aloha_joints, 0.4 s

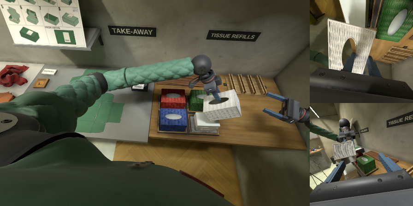R joints -2 38 7 98 126 -78 99, 644 -404 246, 22 98 -1, 98 -22 0, 100. L joints 48 24 -67 111 67 -67 -11, 617 -166 244, -3 -64 -77, 99 6 -9, 36. Torso joints 931. Base. Camera 128 16 825, 50 16 -85, 30 -95 0
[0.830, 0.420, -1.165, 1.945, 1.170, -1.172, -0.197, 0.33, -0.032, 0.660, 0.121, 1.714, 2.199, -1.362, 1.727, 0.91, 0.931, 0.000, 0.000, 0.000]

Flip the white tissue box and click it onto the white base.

[0.925, 0.359, -1.268, 1.961, 1.072, -1.436, 0.038, 0.18, -0.032, 0.660, 0.121, 1.715, 2.199, -1.361, 1.727, 0.91, 0.931, 0.000, 0.000, 0.000]
